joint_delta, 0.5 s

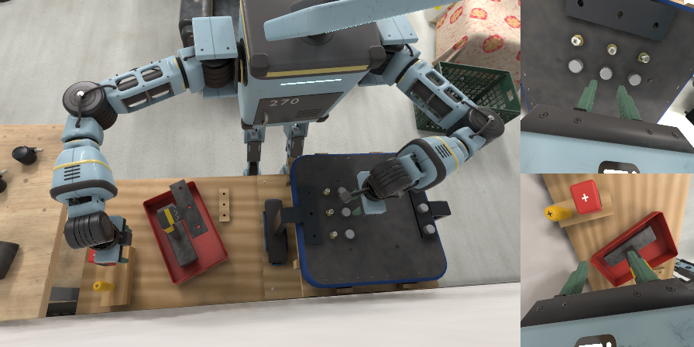R joints 101 77 -91 83 90 -86 -78, 440 -563 996, 0 1 -100, -100 9 0, 72. L joints 106 32 -87 108 92 -93 -20, 432 112 1051, 0 -1 -100, -99 11 0, 37. Torso joints 488. Base. Camera 623 -268 1836, -38 13 -91, 16 98 7

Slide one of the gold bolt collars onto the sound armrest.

R502458465262527526303500 L474445481607471522661500 B500500500
